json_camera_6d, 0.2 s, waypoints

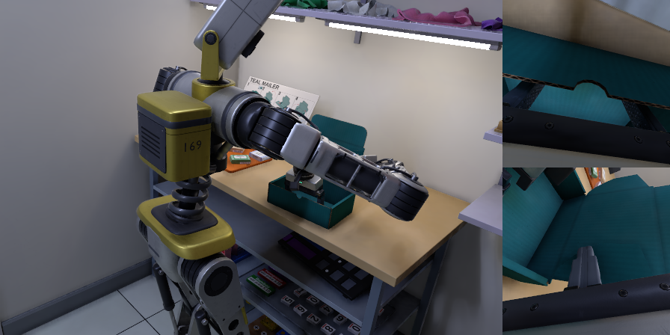R 307 20 1338, -43 1 90, -4 -100 0, 0. L 174 123 1362, 6 84 55, -77 -31 56, 109. Base. Camera 660, 8 -91 -40
{"right": {"position": [0.307, 0.020, 1.338], "rotation": [-0.901, 0.033, -0.434, -0.036, -0.999, -0.001], "gripper": 0.000}, "left": {"position": [0.174, 0.123, 1.362], "rotation": [-0.638, 0.455, -0.621, -0.768, -0.309, 0.561], "gripper": 0.109}, "base": [0.000, 0.000, 0.000]}

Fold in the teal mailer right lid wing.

{"right": {"position": [0.309, 0.021, 1.339], "rotation": [-0.901, 0.033, -0.432, -0.036, -0.999, -0.001], "gripper": 0.000}, "left": {"position": [0.172, 0.137, 1.369], "rotation": [-0.639, 0.450, -0.623, -0.767, -0.313, 0.561], "gripper": 0.110}, "base": [0.000, 0.000, 0.000]}
